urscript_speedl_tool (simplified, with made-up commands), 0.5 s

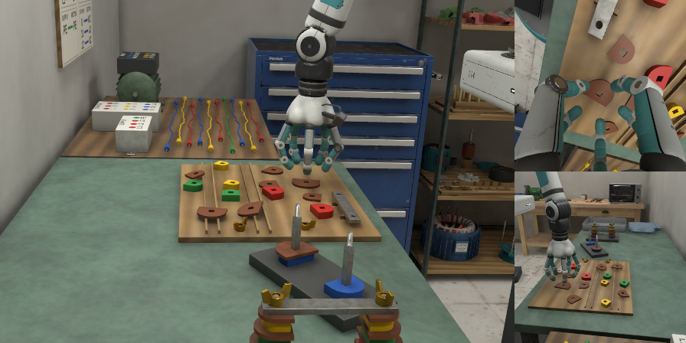R 125 389 1287, 0 100 0, -92 0 40, 63, tips 0 -40 147, 37 -12 147, 23 32 147, -23 32 147, -37 -12 146. Base. Camera 451, 1 31 95, 100 -4 0

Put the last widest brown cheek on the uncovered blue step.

speedl(in_tool([-0.001, 0.000, 0.063, 0.00, 0.00, 0.00]), a=5)
rq_move(154)
set_thumb([0.000, 0.000, 0.000])
set_index([0.000, 0.000, 0.000])
set_middle([0.000, 0.000, 0.000])
set_ring([0.000, 0.000, 0.000])
set_little([0.000, 0.000, 0.000])
set_base([0.000, 0.000, 0.000])
